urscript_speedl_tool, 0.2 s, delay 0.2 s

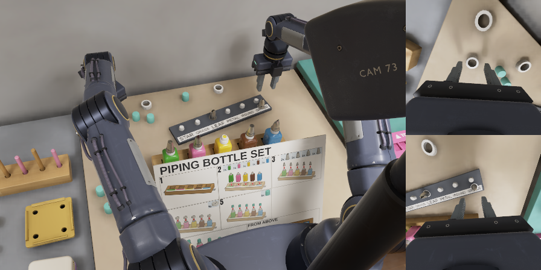R 251 835 885, 0 100 -1, 96 0 28, 38. L -242 908 782, 0 100 0, 69 0 72, 52. Base. Camera 951, 4 78 63, 100 -5 0

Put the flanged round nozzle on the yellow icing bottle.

speedl(in_tool([0.001, 0.001, 0.055, 0.00, 0.00, 0.00]), a=5) # right
rq_move(168) # right
speedl(in_tool([0.000, 0.000, 0.000, 0.00, 0.00, 0.00]), a=5) # left
rq_move(135) # left
set_base([0.000, 0.000, 0.00])
